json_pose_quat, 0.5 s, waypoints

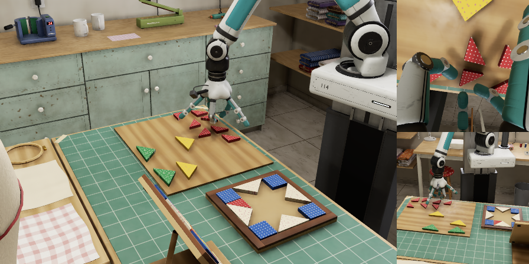R 347 -343 69, 0 1 -100, -86 -52 -1, 36, tips 0 -26 133, 112 -37 130, 16 21 132, -15 21 133, -113 -37 129. Base. Camera 1314 585 727, -61 -64 -47, -73 69 1
{"arm": {"position": [0.347, -0.343, 0.069], "rotation": [0.004, -0.871, 0.491, 0.000], "gripper": 0.036, "thumb": [0.000, -0.026, 0.133], "index": [0.112, -0.037, 0.130], "middle": [0.016, 0.021, 0.132], "ring": [-0.015, 0.021, 0.133], "little": [-0.113, -0.037, 0.129]}, "base": [0.000, 0.000, 0.000]}

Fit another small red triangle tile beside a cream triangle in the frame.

{"arm": {"position": [0.274, -0.444, 0.050], "rotation": [0.000, -0.873, 0.488, -0.001], "index": [0.112, -0.036, 0.130]}}
